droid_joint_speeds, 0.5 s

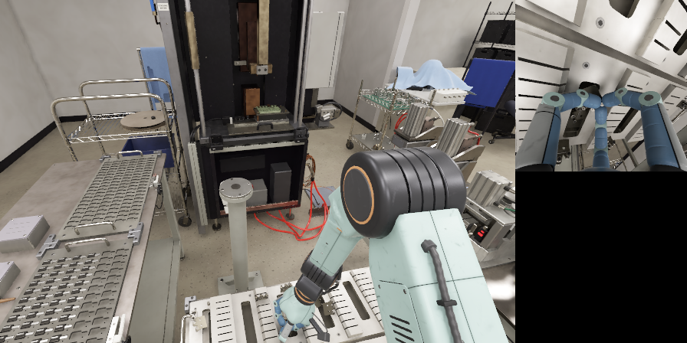R joints 3 36 121 48 26 -131, 382 56 808, -2 31 -95, 13 94 31, 5, tips 0 -9 131, 10 5 132, -10 5 132. Torso joints 279. Base. Camera 60 193 1550, 82 -16 -54, -19 -98 0

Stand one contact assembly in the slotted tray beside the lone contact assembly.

[0.00, -0.07, 0.01, -0.07, 0.03, 0.08, 1.00, 0.000, 0.003, 0.000, 0.000, 0.000, 0.000, 0.000, 0.000, 0.000, 0.000, 0.000, 0.000, 0.000]
